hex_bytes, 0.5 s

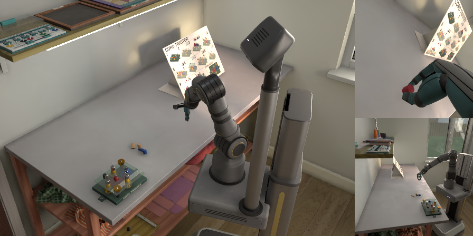R 50 1029 1506, 0 100 0, -9 0 100, 6, tips 13 25 104, 13 51 106, 6 37 58. Base. Camera 1110, 0 57 82, 100 0 0

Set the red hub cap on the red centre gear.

C904A17AD804806501FFF800800800800800800800800800800800800
